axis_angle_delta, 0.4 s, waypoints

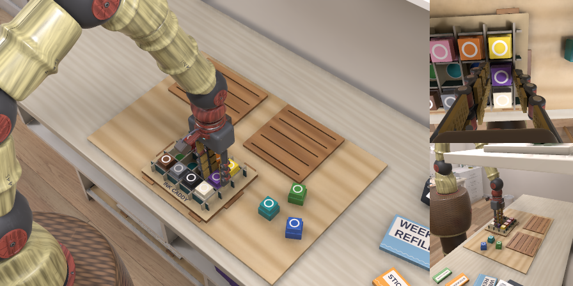R 430 -265 892, 0 0 -100, -54 -84 0, 36. Base. Camera -449 -526 2109, 61 18 -77, 20 -98 -7

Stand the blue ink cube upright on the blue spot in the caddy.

position: -0.9 -1.8 2.6; rotation: 0.00 0.00 1.00 3.2
base: 0.0 0.0 0.0
